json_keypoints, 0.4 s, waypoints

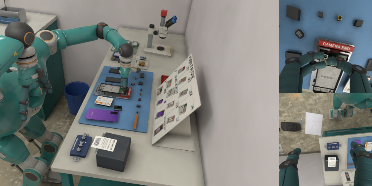R 308 -251 275, 0 0 -100, 0 100 0, 126, tips 0 -75 146, 12 74 147, -12 74 147. L 516 233 33, 0 2 -100, 20 -98 -2, 2, tips 0 11 130, 12 -11 131, -12 -6 129. Base. Camera 694 -777 782, -7 79 -60, 98 15 9
{"right": {"points": [307.5, -251.4, 395.1, 307.4, -324.3, 275.0, 307.6, -178.2, 275.2], "thumb": [0.0, -74.9, 145.6], "index": [11.5, 73.6, 146.7], "middle": [-11.5, 73.6, 146.7]}, "left": {"points": [517.0, 229.7, 153.2, 518.7, 221.6, 33.0, 514.2, 243.6, 33.5], "thumb": [0.0, 11.3, 129.6], "index": [11.5, -10.6, 131.5], "middle": [-11.5, -6.0, 129.0]}, "base": [0.0, 0.0, 0.000]}

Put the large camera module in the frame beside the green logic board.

{"left": {"points": [517.0, 229.7, 152.2, 518.8, 221.3, 32.0, 514.2, 243.9, 32.5], "thumb": [0.0, 12.8, 129.6], "index": [11.5, -11.1, 131.4], "middle": [-11.5, -6.9, 128.9]}}
